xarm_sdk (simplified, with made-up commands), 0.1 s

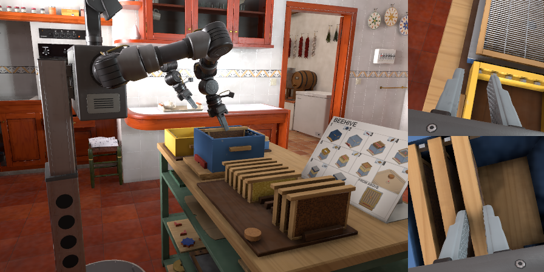R 586 -162 191, 42 -5 -91, -12 -99 0, 19. L 630 267 236, 61 -8 -79, -13 -99 0, 30. Base. Camera -128 -1323 470, 45 86 -23, 89 -46 1
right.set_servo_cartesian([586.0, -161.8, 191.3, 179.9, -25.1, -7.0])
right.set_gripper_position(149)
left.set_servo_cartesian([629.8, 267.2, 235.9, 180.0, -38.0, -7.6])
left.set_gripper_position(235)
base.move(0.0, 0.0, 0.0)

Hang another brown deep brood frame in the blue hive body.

right.set_servo_cartesian([586.2, -161.8, 178.1, 179.8, -25.0, -7.0])
right.set_gripper_position(257)
left.set_servo_cartesian([629.6, 267.0, 236.0, 180.0, -38.1, -7.7])
